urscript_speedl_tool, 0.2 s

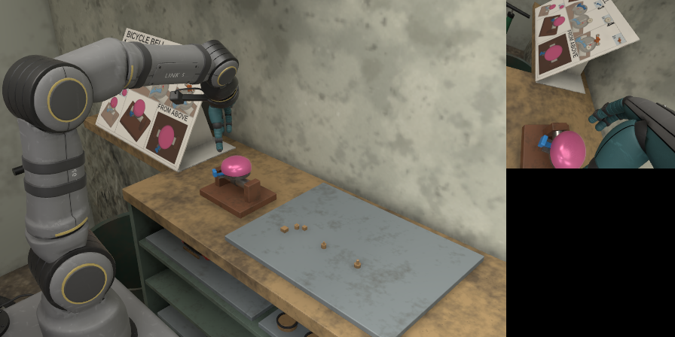R -78 462 993, 1 100 0, 6 0 100, 76, tips 13 -5 104, 18 84 105, 3 83 105. Base. Camera 634, -1 48 88, 100 3 0

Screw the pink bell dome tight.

speedl(in_tool([0.030, -0.052, -0.029, 0.00, 0.00, 0.00]), a=5)
rq_move(13)
set_thumb([0.000, 0.000, 0.000])
set_index([0.000, 0.000, 0.000])
set_middle([0.000, 0.000, 0.000])
set_base([0.000, 0.000, 0.00])
